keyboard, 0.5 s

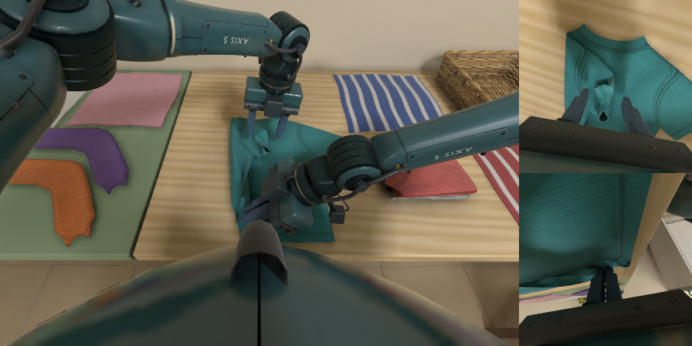R -20 402 217, -71 71 0, 0 0 -100, 4. L 12 385 424, -15 99 0, 99 15 1, 55. Base. Head 0 52. Camera 425, 0 79 62, 100 0 0

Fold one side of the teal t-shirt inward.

R> z2 L> a4 f1 s2 l6 z3
